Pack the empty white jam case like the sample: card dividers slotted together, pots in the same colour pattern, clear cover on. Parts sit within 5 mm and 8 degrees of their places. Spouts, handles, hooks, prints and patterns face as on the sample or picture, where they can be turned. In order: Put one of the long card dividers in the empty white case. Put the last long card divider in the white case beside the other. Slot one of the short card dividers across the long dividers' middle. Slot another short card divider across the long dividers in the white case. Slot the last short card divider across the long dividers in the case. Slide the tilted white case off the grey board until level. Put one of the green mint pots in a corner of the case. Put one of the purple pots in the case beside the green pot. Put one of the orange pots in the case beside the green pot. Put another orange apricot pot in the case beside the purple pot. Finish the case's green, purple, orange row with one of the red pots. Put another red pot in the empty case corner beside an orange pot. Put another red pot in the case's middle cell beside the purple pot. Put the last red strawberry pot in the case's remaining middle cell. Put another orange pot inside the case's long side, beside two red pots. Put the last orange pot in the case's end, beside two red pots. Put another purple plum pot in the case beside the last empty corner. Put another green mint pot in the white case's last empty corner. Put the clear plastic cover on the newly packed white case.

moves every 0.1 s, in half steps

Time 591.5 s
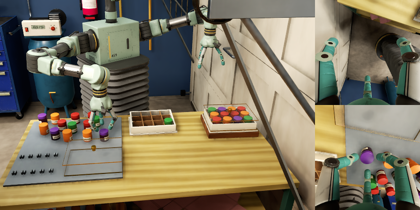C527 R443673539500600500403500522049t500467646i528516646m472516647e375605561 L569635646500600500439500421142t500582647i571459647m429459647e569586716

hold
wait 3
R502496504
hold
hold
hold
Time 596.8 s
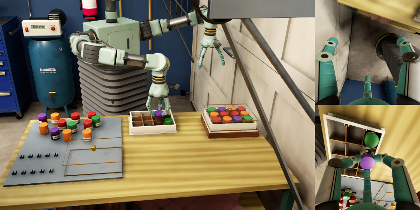C527 R504669566500600500484500401034t500475646i522513646m479512646e434598566 L570635646500600500438500421142t500582647i571459647m429459647e569586716

R494498498
hold
hold
hold
R494502501
R494508501
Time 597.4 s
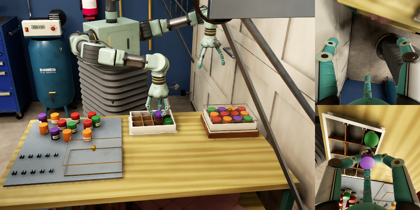C527 R503669566500600500484500401034t500475646i522513646m479512646e433599566 L570635646500600500438500421142t500582647i571459647m429459647e569586716

R494518501
R494526501
R496532502
R497534501
R497532501
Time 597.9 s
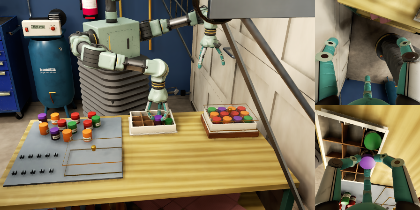C527 R503676566500600500484500401034t500475646i522513646m479512646e433602566 L570635646500600500438500421142t500582647i571459647m429459647e569586716

R497524501
R497516501
R497510501
hold
hold
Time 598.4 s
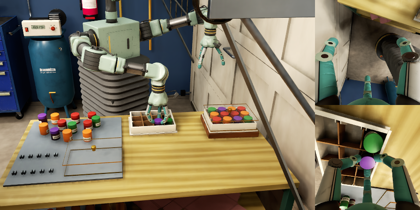C527 R503680566500600500484500401034t500475646i522513646m479512646e434605566 L570635646500600500438500421142t500582647i571459647m429459647e569586716

hold
R496498502t500508497i490495496m510495496
Rt500503499i497498499m503498499
R497500501t500499500i501500500m499500500
Rt500498500i502501500m498501500
Rt500497500i502501500m498501500
Ri502501500m498501500
hold
Ri501501500m498502500
Rt500499500i501501500m498502500
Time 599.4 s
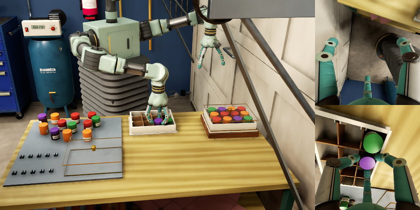C527 R503680566500600500484500401043t500471646i526515646m474514647e434605566 L570635646500600500438500421142t500582647i571459647m429459647e569586716

hold
hold
R497494501
R497488501
R497472501
R488454499500502500500t500497500i502501500m498501500
